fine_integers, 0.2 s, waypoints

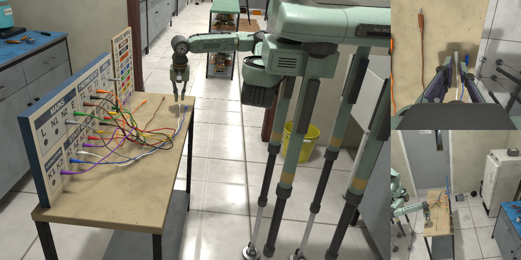R 542 -292 843, 1 -14 -99, -100 -10 0, 15. Base. Camera 363 1019 1410, 6 -87 -49, -99 -10 4
54191,-29191,84312,22544,-20410,1552,1541,0,0,0

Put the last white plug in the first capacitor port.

54089,-29013,81589,22935,-19987,1589,1541,6,-1,-1
